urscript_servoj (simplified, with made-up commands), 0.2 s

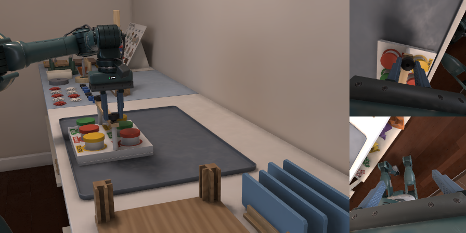R joints 121 50 -74 125 132 -108 85, 268 -175 296, 0 0 -100, 0 -100 0, 110. L joints 97 60 -86 115 97 -98 0, 402 257 136, 0 1 -100, -83 -57 0, 29. Torso joints 254. Base. Camera 860 -734 448, -26 92 -29, 96 27 -2
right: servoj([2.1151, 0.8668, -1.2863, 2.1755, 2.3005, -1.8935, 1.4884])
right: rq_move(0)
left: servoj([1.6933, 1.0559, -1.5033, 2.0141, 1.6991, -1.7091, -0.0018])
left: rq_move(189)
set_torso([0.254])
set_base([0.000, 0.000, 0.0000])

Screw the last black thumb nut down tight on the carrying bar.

right: servoj([2.1130, 0.8658, -1.2879, 2.1752, 2.2980, -1.8924, 1.4878])
left: servoj([1.6768, 1.0535, -1.4969, 2.0074, 1.6931, -1.7073, -0.5307])
left: rq_move(211)
